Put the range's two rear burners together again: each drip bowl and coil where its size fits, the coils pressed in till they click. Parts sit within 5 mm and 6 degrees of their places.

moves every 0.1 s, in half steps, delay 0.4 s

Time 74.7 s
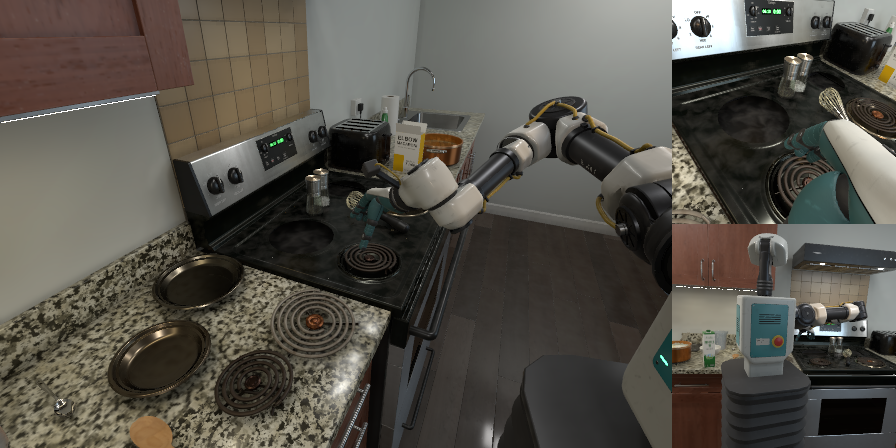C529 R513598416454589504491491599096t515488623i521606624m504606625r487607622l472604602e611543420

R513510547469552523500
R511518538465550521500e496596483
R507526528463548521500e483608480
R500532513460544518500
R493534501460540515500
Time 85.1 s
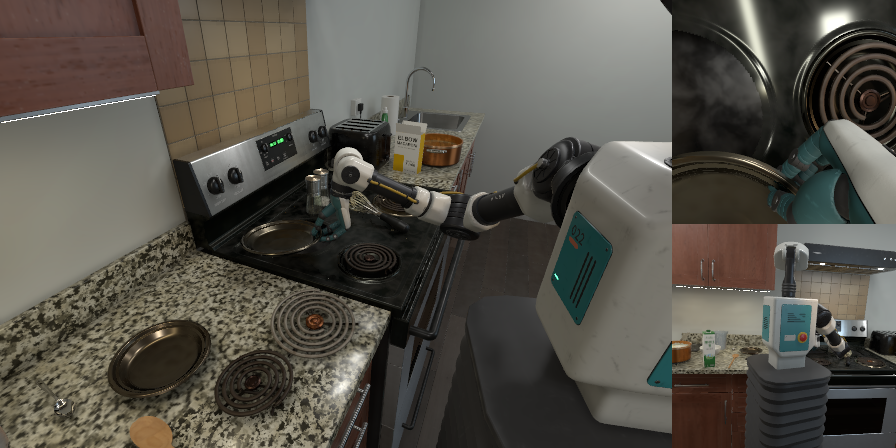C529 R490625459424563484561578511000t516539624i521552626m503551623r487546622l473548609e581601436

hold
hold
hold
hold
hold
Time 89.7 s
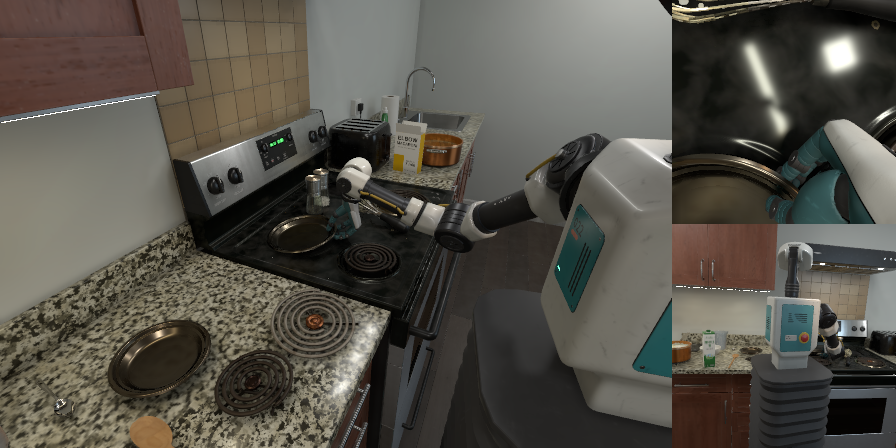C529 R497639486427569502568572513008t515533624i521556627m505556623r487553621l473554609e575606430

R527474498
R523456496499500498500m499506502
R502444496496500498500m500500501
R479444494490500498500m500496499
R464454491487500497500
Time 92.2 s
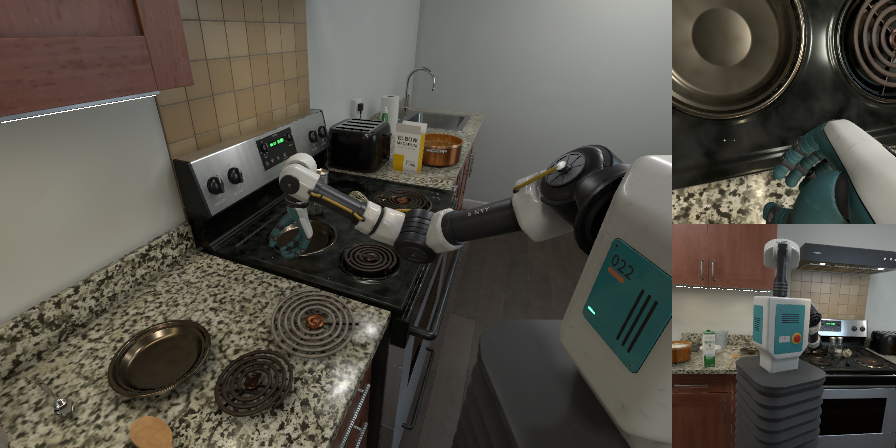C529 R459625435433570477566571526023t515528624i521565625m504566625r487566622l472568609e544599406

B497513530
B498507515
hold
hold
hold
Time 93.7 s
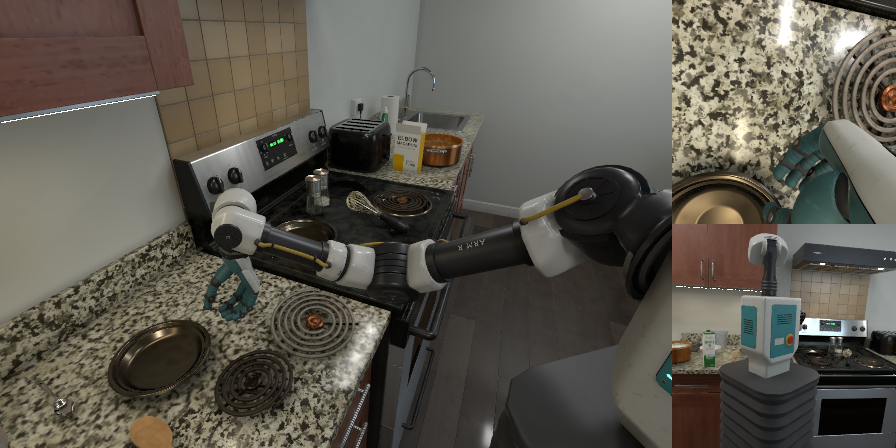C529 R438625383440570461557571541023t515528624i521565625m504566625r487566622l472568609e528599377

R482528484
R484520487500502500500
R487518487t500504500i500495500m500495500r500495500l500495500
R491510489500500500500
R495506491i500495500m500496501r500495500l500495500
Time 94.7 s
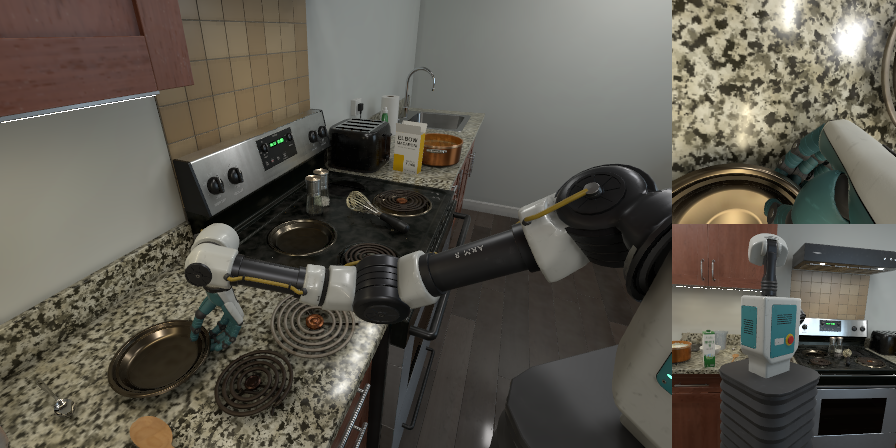C529 R429641377442571460558570540013t515531624i521560625m504559625r487561622l472563609e520598364

R498500494t500506500r500496500
Rt501508497i500494498m500497499r500494500l501495500
Rt503524489i499485493m501494498
Rt505537480i498478489m501490496
R502496499t506540476i498479489m501490495l501497499
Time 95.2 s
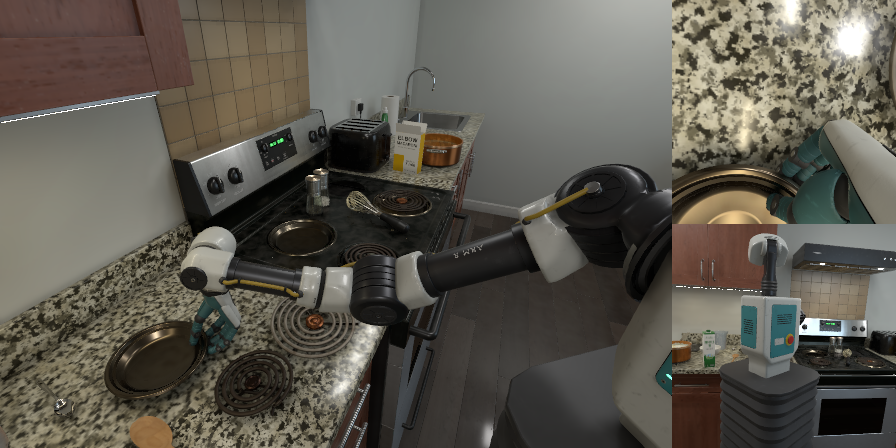C529 R428642376442571460558571540000t515537625i521553626m504552625r487553622l472554609e519597362

Rl501497498
Rt506539477
R503486500l502498499
R504466499
R506446501
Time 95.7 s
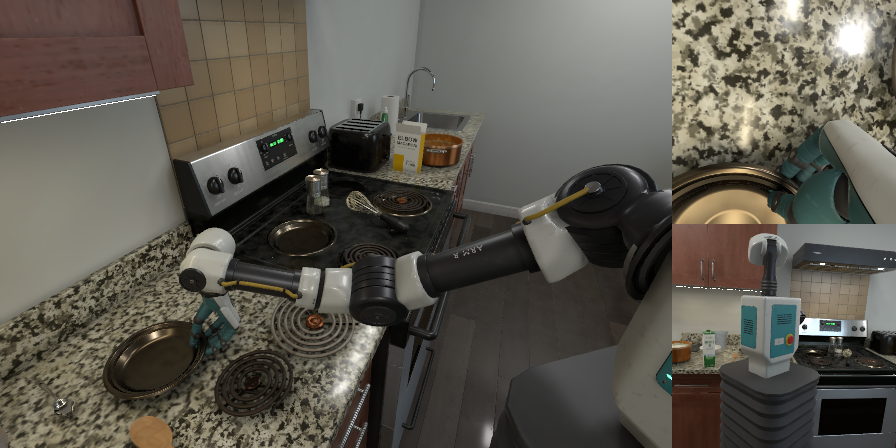C529 R427642376442571460558571540000t515539624i521550625m505549624r487547622l472550610e519597362

R511436501498500501500
R522426508497498505500
R538414515493496511500t505537478i498477488m499489494
R549404522492494512500
R553400523491494510500
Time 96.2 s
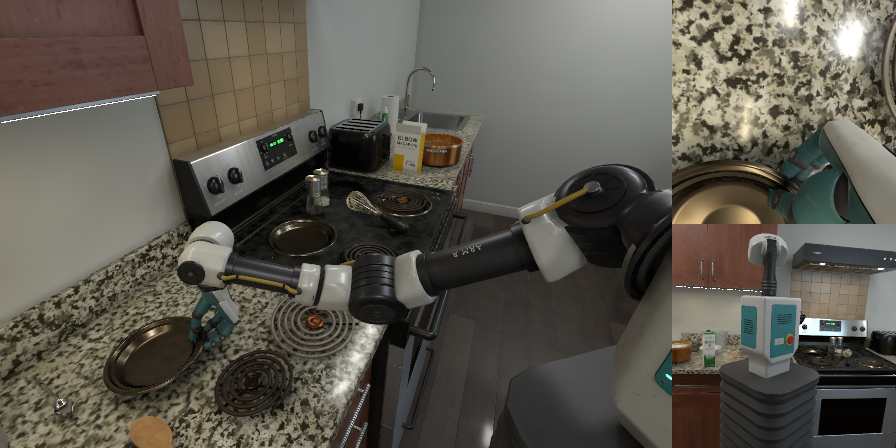C529 R427637376442571460559571540000t516540624i521551625m506550625r487547622l473548609e518596363

R555396522491494510500
R553398521491494510500
R552398519492492512500
R551400520490492513500
R548410517491494510500t503536479i498475487m503491495
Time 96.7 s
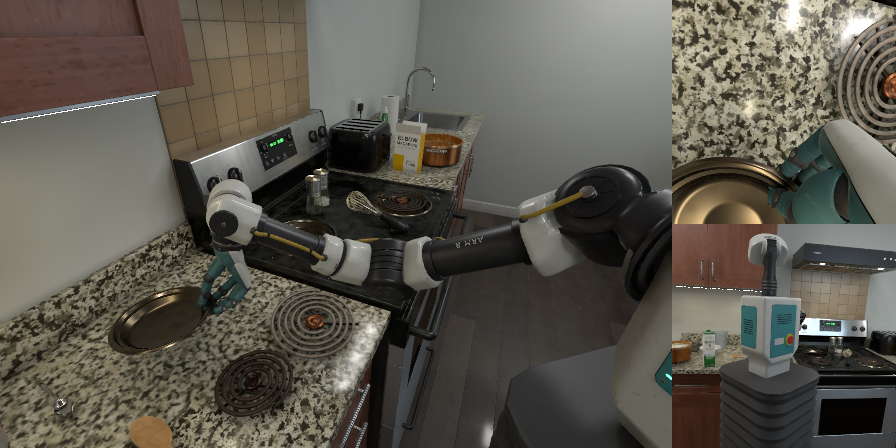C529 R435619380438566456553576538000t516541624i521552626m502549625r487547622l474548609e527596378

R539430512492494506500
R522456505495496504500
R508476501497498503500
hold
hold
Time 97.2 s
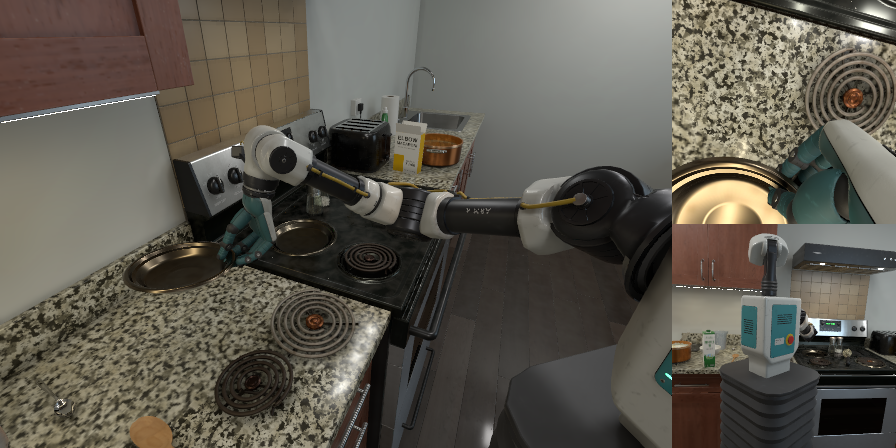C529 R448593386435555448543583535000t516541623i521552626m502549625r487547622l474548609e542579405

hold
hold
B499499500
B498497499
B497494497
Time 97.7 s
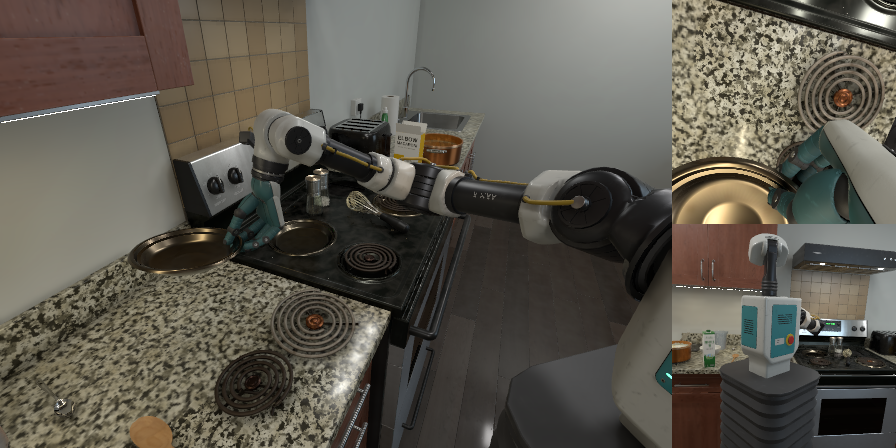C529 R451587387435553446541585534000t516541624i521552626m503550625r487547622l474548609e546571411

B496491496
B495488496
Rt502536480 B493486495
B492484494
B490482493
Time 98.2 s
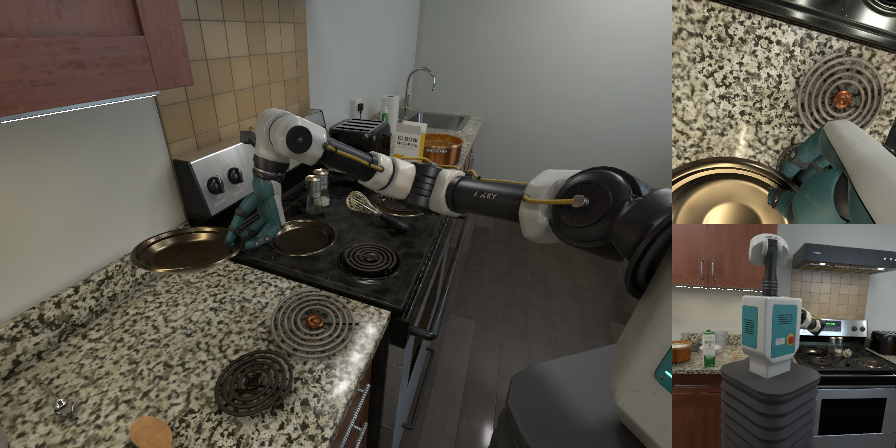C529 R451587388435553446541585534000t516541624i521552626m503550625r487547622l474548609e547571412

B489480492
B488477491
B488475490
B487473489
B486472489
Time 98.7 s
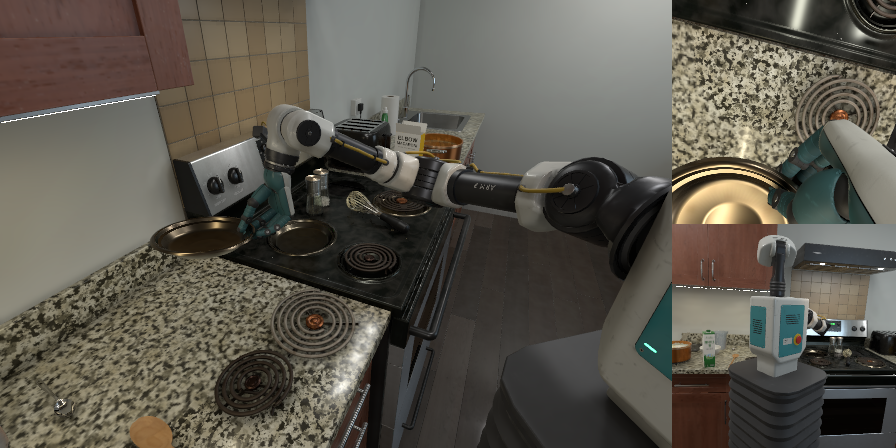C529 R455587400434553448542585533000t516541624i521552626m503550625r487547622l474548609e551571421

B484470488
B483468487
B482466487
Rt501535480i498474486m502490494 B482465487
B482464486
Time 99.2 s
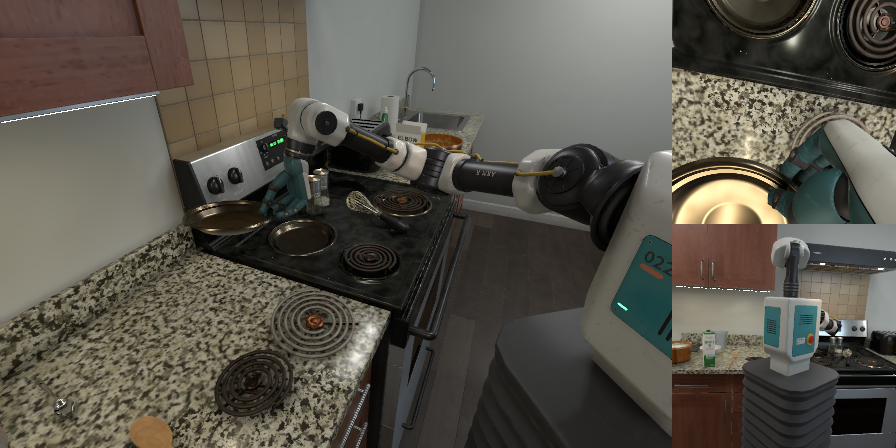C529 R462587420432553450543585531000t516541624i521552626m503550625r487547622l474548609e559571438

B481463485
B480461485
Ri498476487 B480461485
B480460484
B479461484
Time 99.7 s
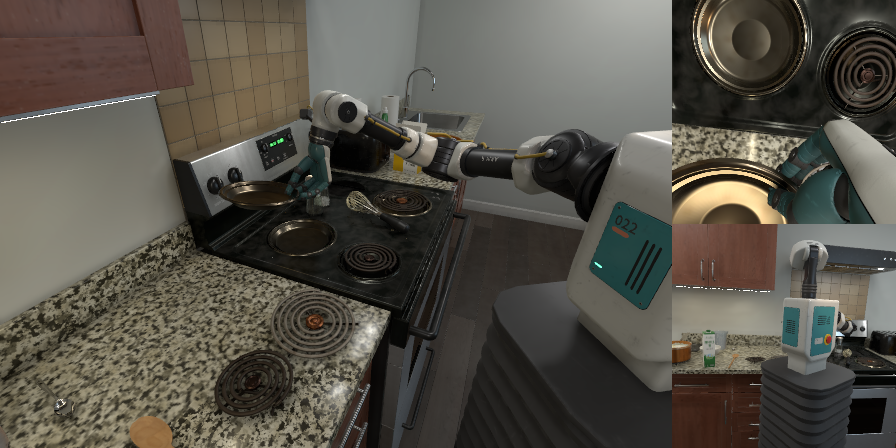C529 R474587446429553454545585529000t516540624i521552626m508551625r487547622l474548609e571571459

B479459484
B479459484
B479460484
Rt502536480m497487493 B479460484
B480460485
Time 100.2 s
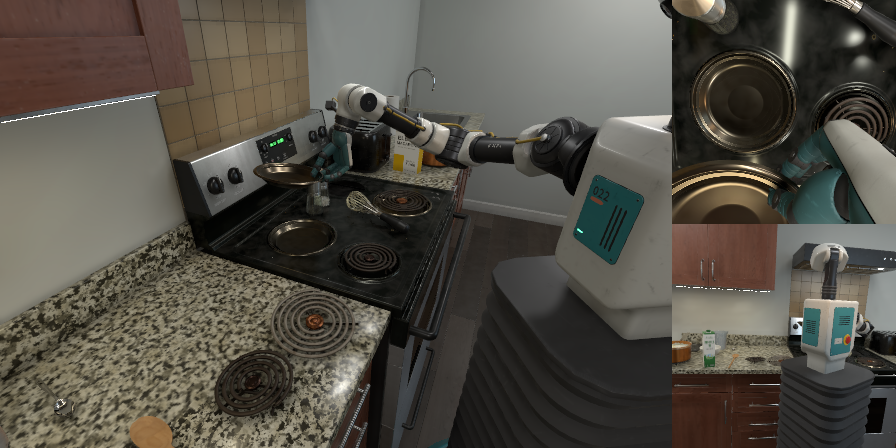C529 R488587475427553458546585526000t516540624i521551625m508551625r487547622l474548609e586571483

B480460485
Ri498475487m503490495 B480461485
B480462485
B481463485
B481464486
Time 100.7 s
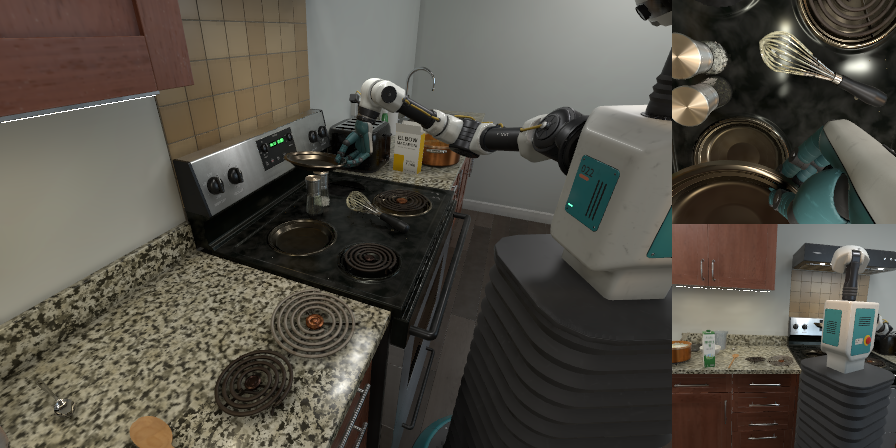C529 R504587505424553462548585524000t515541624i520552626m502550625r487547622l473548608e602571507

B482466486
B482466487
B483468487
B484469488
B486471489
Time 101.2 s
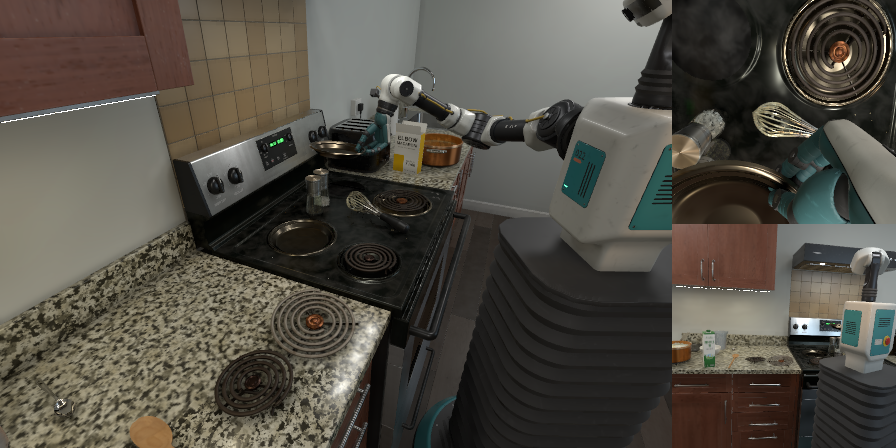C529 R521587531422553466549585521000t515541624i521552626m504550625r487547622l473548609e619571528

B487474490
B488476490
B489478491
B490480492
B490482493
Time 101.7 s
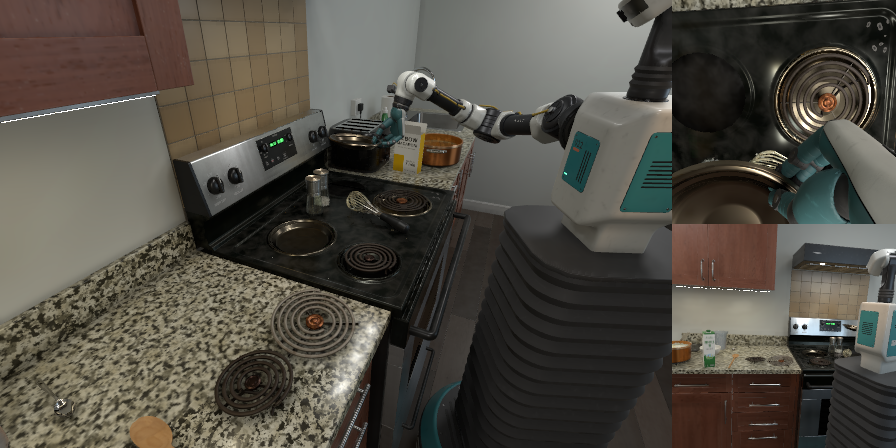C529 R537587553421553470550585519000t515541624i521552626m504550625r487547622l473548609e634571545

B492484494
B493487495
B495489496
B496492497
B497494498
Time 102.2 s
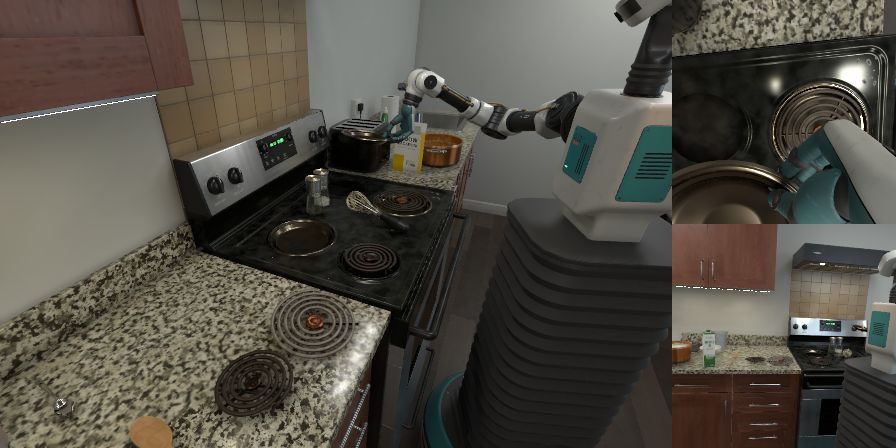C529 R547587566420553472550585517000t515541624i521552626m504550625r487547622l473548609e645571556

hold
hold
hold
R486520502502504496500
R472546507504508492500t503535481m501489494l501499499
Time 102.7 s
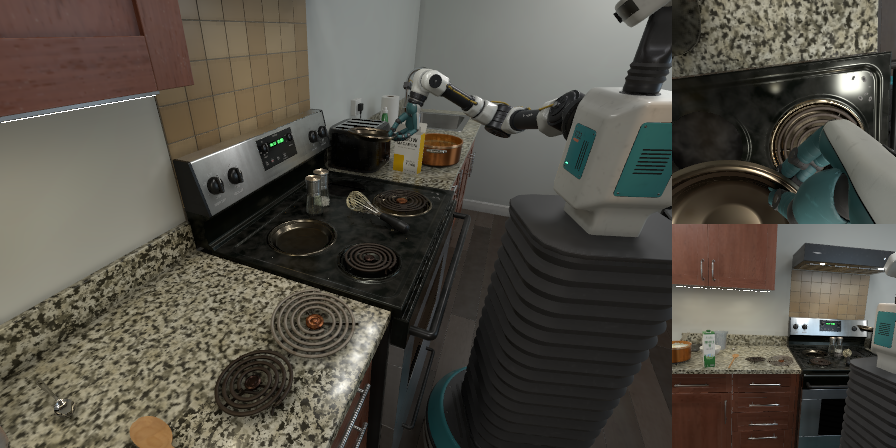C529 R553587574420553473551585517000t515541624i521552626m504550625r487547622l473548609e650571561

R457568507504512489500
R451576510505514488500
R448582509504514486500
R450582508506514485500
R451582507507516486500
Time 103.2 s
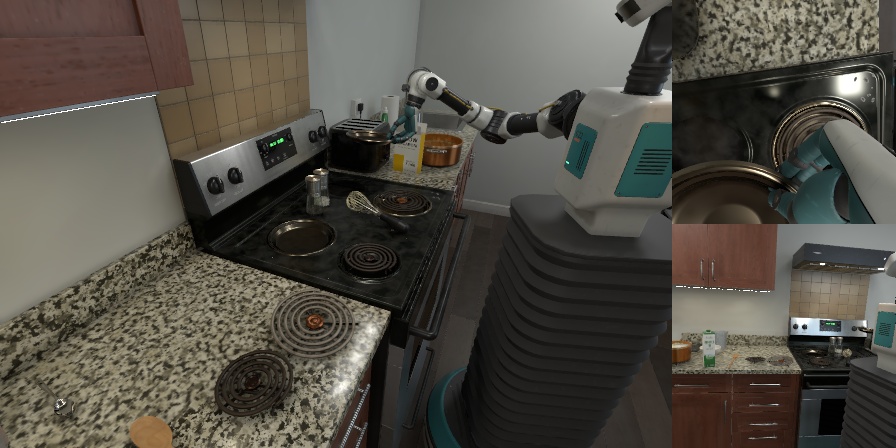C529 R551592575420556476553583516000t515541624i521552626m503550625r487547622l474548608e643579558

R452580508507516486500
R454580510507516486500i497475486l500501500
R457576507505514488500
R470564504505510491500
R483550501
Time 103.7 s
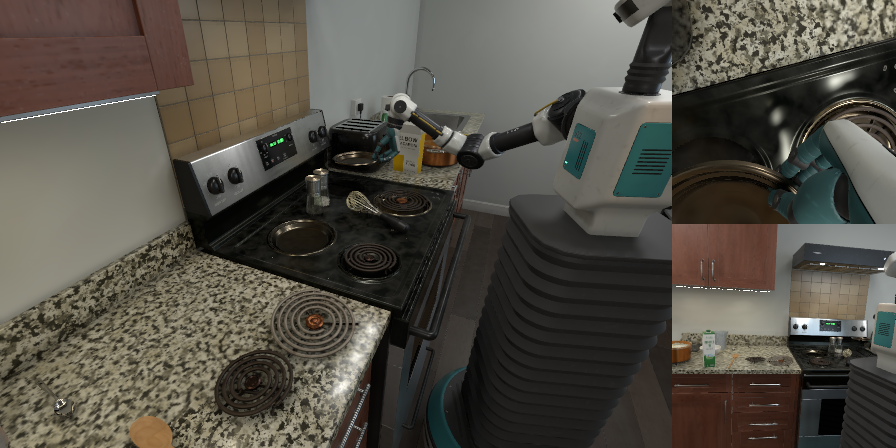C529 R538613578426566487564575512000t515540624i521552626m502550625r487547622l474547608e619594540

R494540499m503489494l499501501
R502536499503502500500
R503534497
R500530497
R500518497
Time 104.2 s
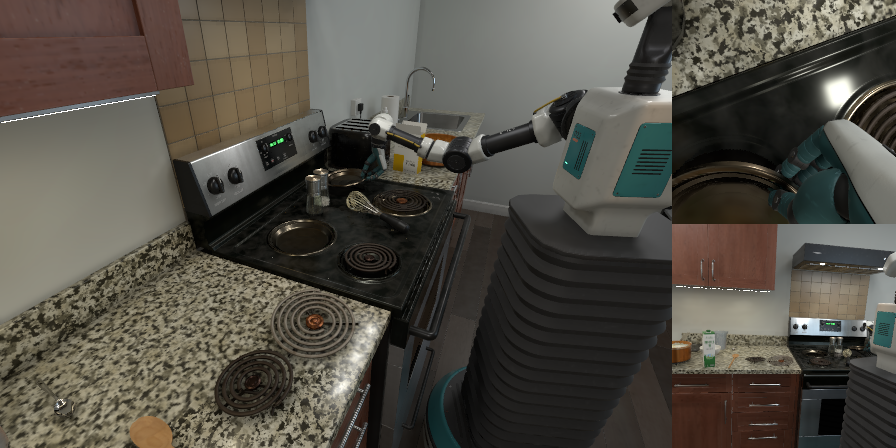C529 R528632581431573496572569508000t515540624i521551625m502550625r487547622l473548608e605592529

hold
hold
R503494497500500500500t502528487i498481491m501492496l500499500
R503490497t500510497i499493498m500497499l500499500
R503488497t500499500i500501500m500501500r500501500l500501500
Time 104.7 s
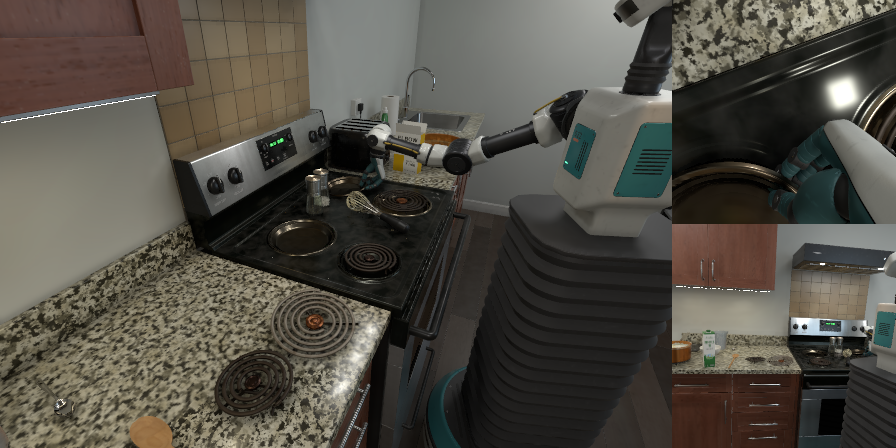C529 R528641581432573497572568508000t515540624i521551625m504550625r487547622l472549609e604593527

R506488498
Rt500498499i501504500m500503499r500503500l500504500
R509490498t500501499i500499499m500500499r500501500l500501500
R509490498t500494500i500509500m500510500r500511501l500508500
R512492498t500491500i500514500m500513500r500515500l500512500
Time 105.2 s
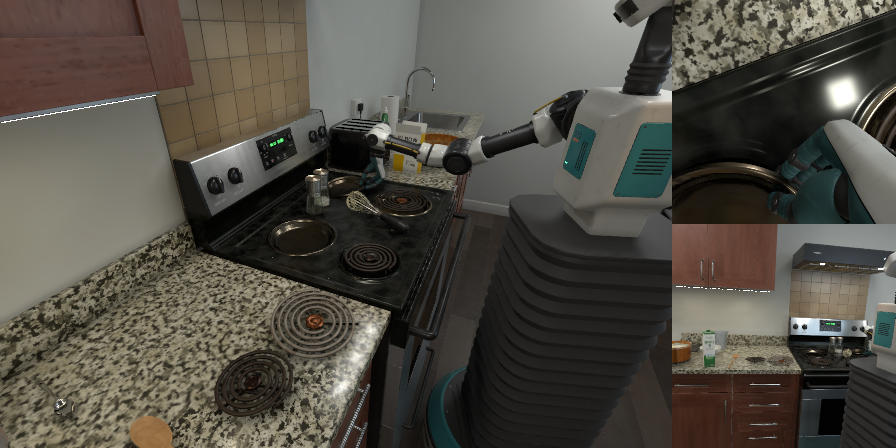C529 R528640581432573497573568509000t515538625i521553626m503551626r487548622l472549609e604593527

R513494497i500511499r500514500l500513500
R516492497t500496500i500504499m501505500r500509499
R522492498m501503501r500504499l500505500
R523488499m501503501r500501500
R526472500i500499501m500501501
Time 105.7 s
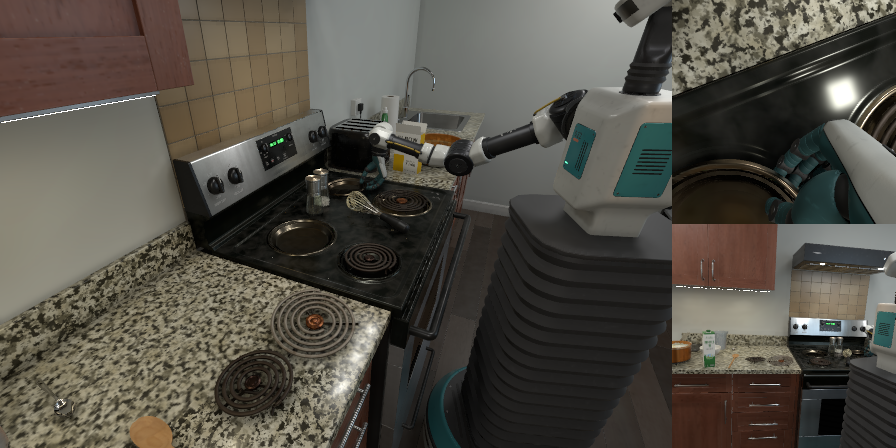C529 R530639581431573497572568508017t515531624i522564626m503562625r487561622l472560609e606594528

R526454497r500499500
R522444492506492501500
R513444484510484500500m500499499
R504450476516476500500
R495456473518472500500
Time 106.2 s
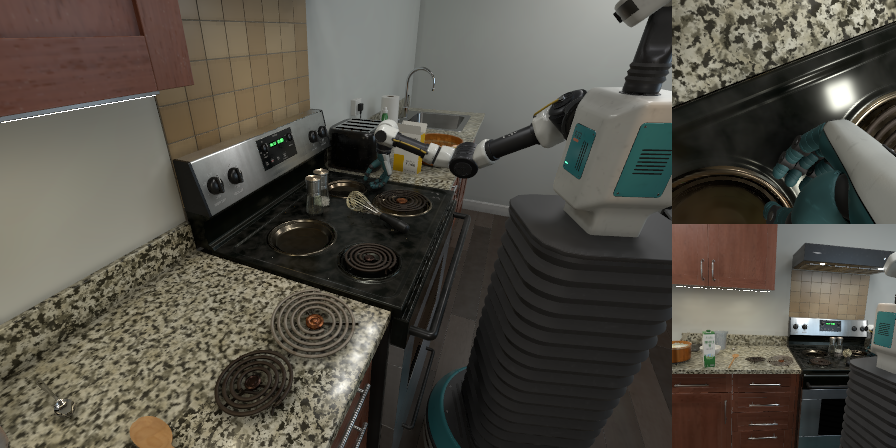C529 R535635581432573497573568508023t515528624i521566626m504566626r487567622l472567609e611597531

R493460470520470499500
R491458471520468499500
R491460471521468501500
R494460471521470501500
R493460470521470501500
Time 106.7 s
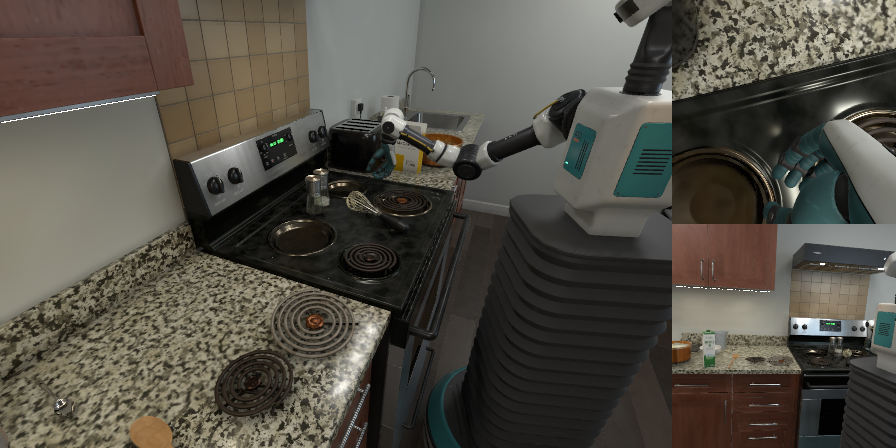C529 R536623577432573494569566529022t515528624i521565626m504565625r487566622l472567609e615600532

R493460470520470499500
R491460471520470499500
R491460471520470502500
R491460471520470502500
R493460470520470499500
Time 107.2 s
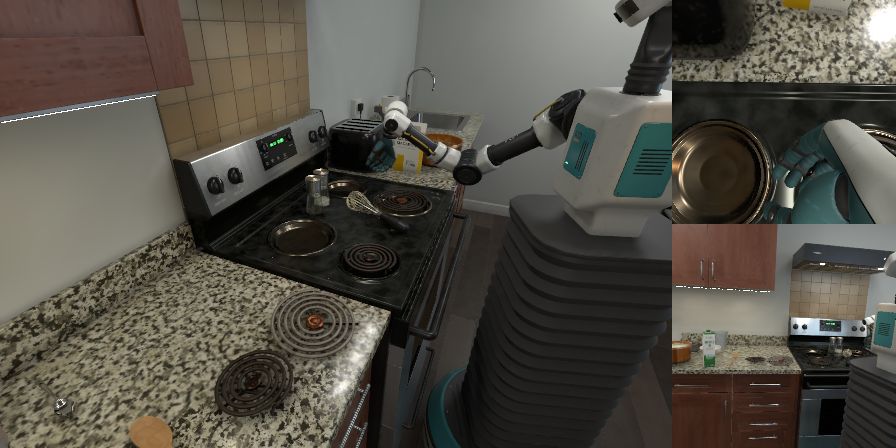C529 R534614570435575489557558558022t515528624i521565626m504565625r487566622l472567609e614602528

R494464474518474500500
R495470478514478501500
R498484486508488501500
R501490494
hold
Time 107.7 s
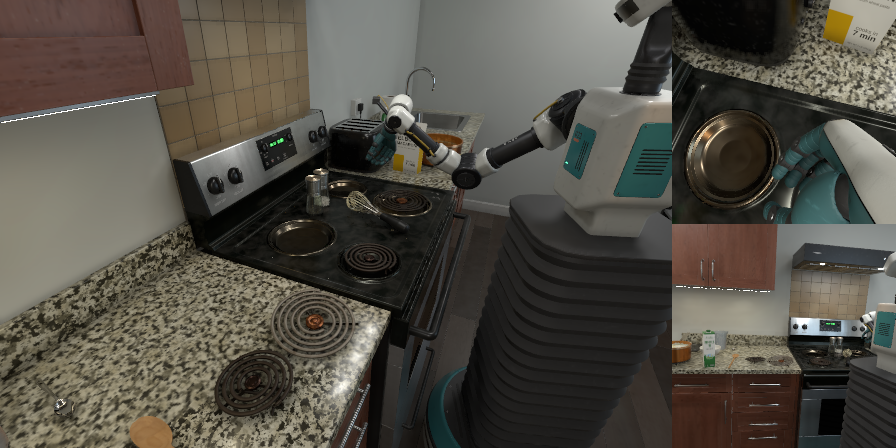C529 R532605563438577486539546580022t515528624i521565626m504565625r487566622l472567609e612604523

hold
hold
hold
hold
R503496497
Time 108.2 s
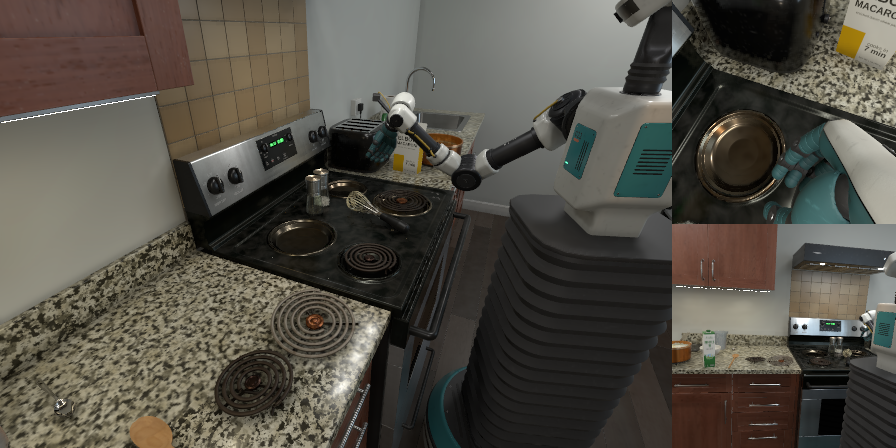C529 R531602561439578485533542585022t515528624i521565626m504565625r487566622l472567609e611605521

hold
R503496497
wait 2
Rt500499500i500502500
Rt500490502i499512502m500493496r500495498l501499500
Rt500476502i497526501m501480476r501482485l504488495
Rt500467500i495534498m502479459r503473463l506476481
Rt500470497i495527496m502488463r503481453l506475463
Rm501500477l503486460
Rm500501490l501497473
Rm500500495l500500489
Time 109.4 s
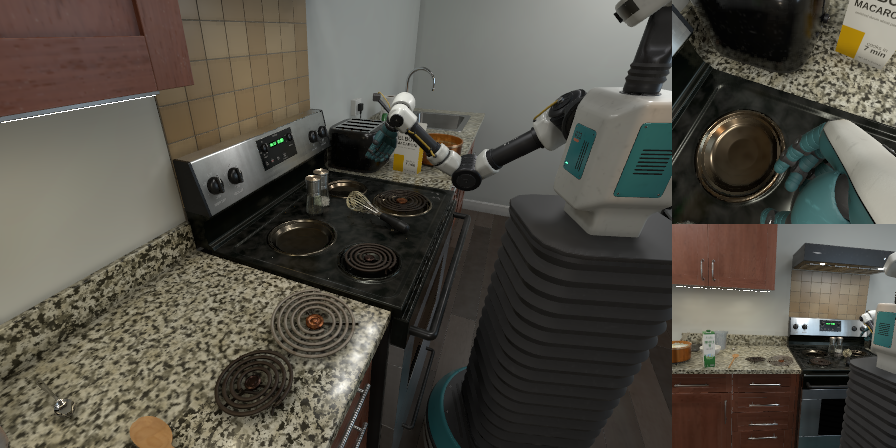C529 R532602561439578485533542585034t515518626i520579628m504554616r487558617l474563608e611605521

Rr500501496l500500496
B499500502
Rr500500498 B498500509
Rr500501499 B496501520
B494502531
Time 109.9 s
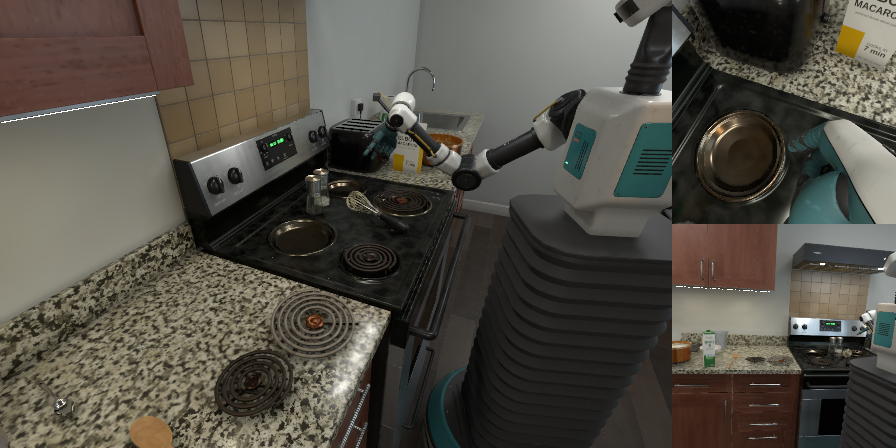C529 R532602561439578485533542585072t515488623i515605624m506544576r490539570l479539561e611605521

B492503541
B491503550
B489503559
B487504565
B485504572
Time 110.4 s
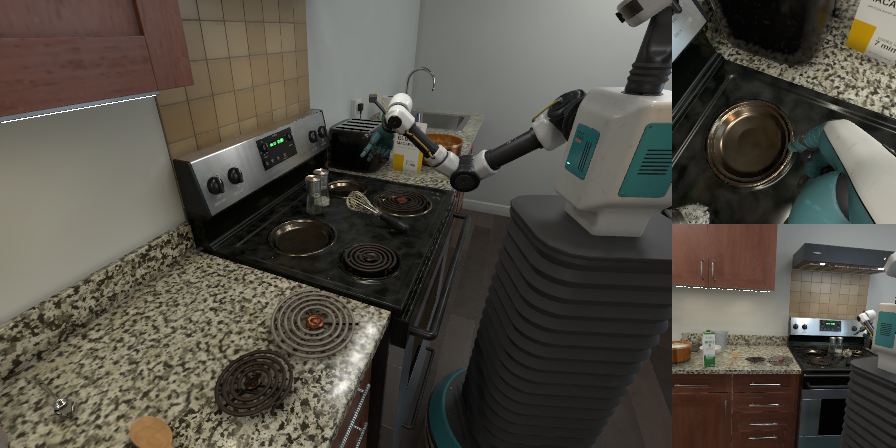C529 R527602554440578482528542586072t515488623i515605624m506543575r490540566l479539560e608605518

B485504576
B484504580
B484504583
B484504583
B484504581
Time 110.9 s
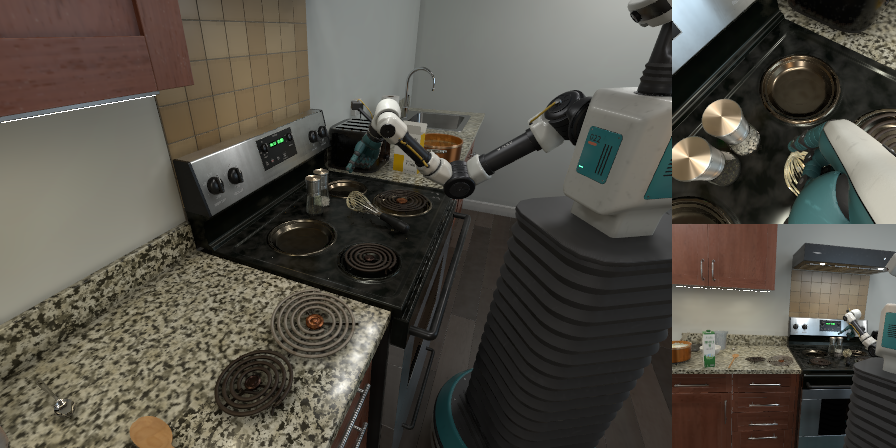C529 R510602520445578469509542590072t515488623i515605624m506543575r490540566l479539560e597605504

B484505579
B486504574
B487504569
B488503563
B489503555
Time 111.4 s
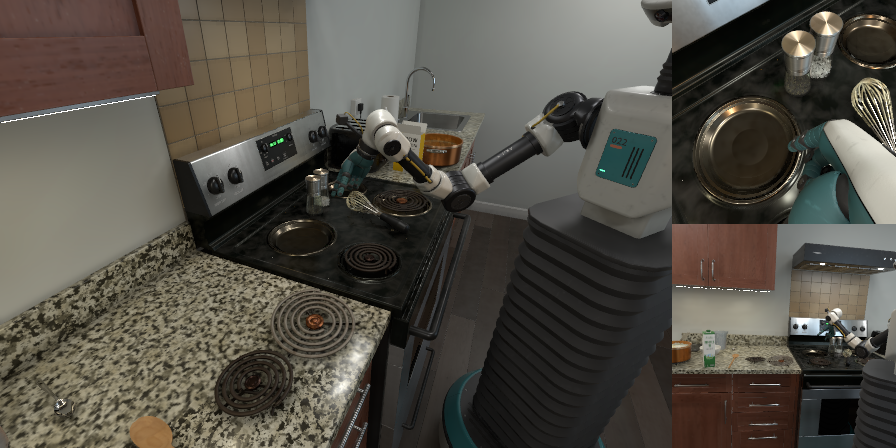C529 R500602470457578454482542589072t515488623i515605624m506543575r490540566l479539560e588605481

B491503546
B493502537
B495502527
B497501516
hold
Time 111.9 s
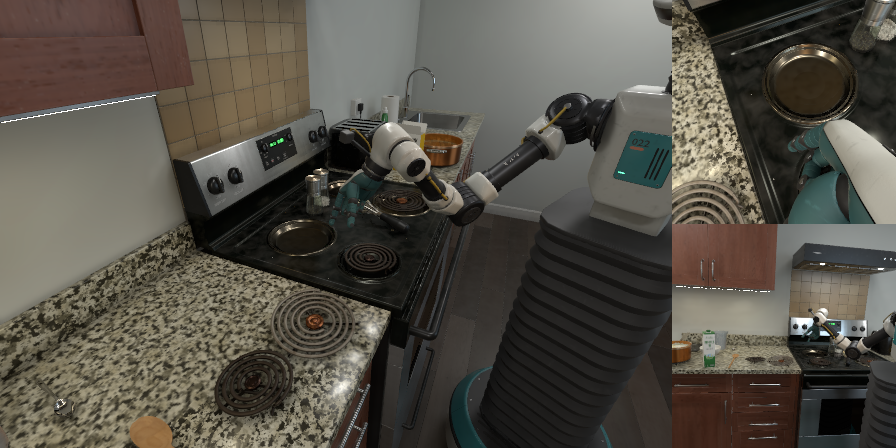C529 R503602429469578445461542582072t515488623i515605624m506543575r490540566l479539560e586605460

hold
hold
hold
hold
R497510487505488506500t500502501i500498501
